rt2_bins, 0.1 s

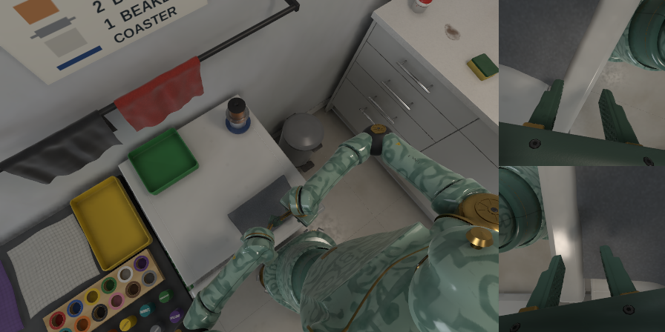R 306 2 899, -5 -1 -100, 98 19 -5, 42. L 282 167 899, -6 -1 -100, -98 -20 6, 43. Base. Camera 299 198 1795, 25 -18 -95, -57 -82 0

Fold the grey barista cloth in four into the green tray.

0 136 125 129 128 126 142 157 129 127 129 128 126 141 156 128 128 128
